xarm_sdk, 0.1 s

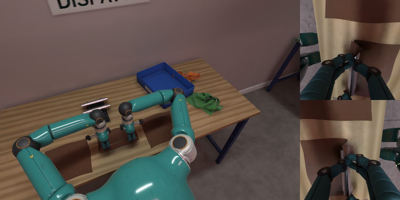R 357 -114 53, -12 2 -99, -98 16 12, 0, tips 0 -5 144, 12 3 145, -12 3 145. L 383 25 56, -12 2 -99, 98 -16 -13, 0, tips 0 5 146, 12 -2 146, -12 -2 147. Base. Camera -181 104 977, 58 -37 -72, -53 -85 1
right.set_servo_cartesian([357.3, -114.3, 52.8, 173.0, -0.2, -99.0])
right.set_gripper_position(0)
right.move_thumb(0.0, -4.9, 143.8)
right.move_index(11.5, 3.2, 144.8)
right.move_middle(-11.5, 3.1, 145.3)
left.set_servo_cartesian([383.0, 25.3, 56.5, -172.8, -0.1, 81.0])
left.set_gripper_position(0)
left.move_thumb(0.0, 5.3, 146.0)
left.move_index(11.5, -1.7, 146.4)
left.move_middle(-11.5, -2.2, 146.6)
base.move(0.0, 0.0, 0.0)

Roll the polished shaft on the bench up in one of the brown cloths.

right.set_servo_cartesian([364.0, -116.1, 52.9, 169.3, -0.3, -99.0])
right.move_thumb(0.0, 24.3, 122.8)
right.move_index(11.5, -18.5, 131.9)
right.move_middle(-11.5, -20.9, 131.1)
left.set_servo_cartesian([389.5, 24.5, 55.5, -169.1, 0.0, 80.9])
left.move_thumb(0.0, -28.4, 121.5)
left.move_index(11.5, 24.5, 129.7)
left.move_middle(-11.5, 24.2, 130.3)
